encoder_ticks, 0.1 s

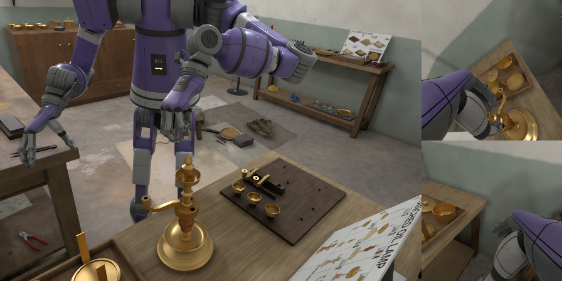R joints -10 27 0 134 7 -70 66, 358 -242 926, 26 34 -90, 79 -62 0, 96, tips 15 -12 123, 21 106 124, 4 106 125, -13 107 122. L joints 68 51 -62 128 48 -79 34, 416 120 1050, 5 14 -99, -83 55 4, 23, tips 15 -28 124, 24 -66 126, 6 -65 125, -10 -40 66. Torso joints 524. Base. Camera 1003 184 1365, -87 1 -49, -2 100 7
1938,2350,2052,3571,2124,1253,2795,96,15,-12,123,21,106,124,4,106,125,-13,107,122,2826,2628,1337,3506,2598,1151,2432,23,15,-28,124,24,-66,126,6,-65,125,-10,-40,66,524,0,0,2048

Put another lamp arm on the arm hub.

1938,2350,2052,3571,2122,1252,2795,96,15,-12,123,21,106,124,4,106,125,-13,107,122,2797,2734,1365,3540,2715,1252,2308,23,15,-28,124,24,-66,126,6,-65,125,-10,-40,66,524,0,0,2048
